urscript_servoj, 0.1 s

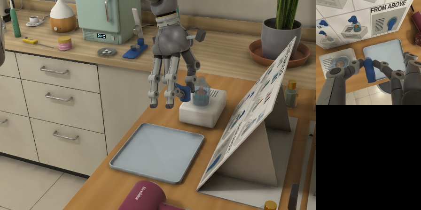R joints -52 78 -73 111 64 60 79, 600 -88 159, 14 -29 -95, -86 -51 4, 21, tips 0 -24 175, 30 102 173, 0 21 177, -30 98 175. Torso joints 895. Camera 228 -999 690, 26 82 -51, 95 -32 -3
servoj([-0.9102, 1.3530, -1.2714, 1.9389, 1.1196, 1.0460, 1.3729])
rq_move(219)
set_thumb([0.000, -0.024, 0.175])
set_index([0.030, 0.102, 0.173])
set_middle([0.000, 0.021, 0.177])
set_ring([-0.030, 0.098, 0.175])
set_torso([0.895])

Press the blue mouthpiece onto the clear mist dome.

servoj([-0.9195, 1.3491, -1.3098, 1.8205, 0.9985, 1.1246, 1.4932])
rq_move(244)
set_thumb([0.000, 0.003, 0.163])
set_index([0.030, 0.099, 0.175])
set_middle([0.000, -0.019, 0.156])
set_ring([-0.030, 0.095, 0.176])
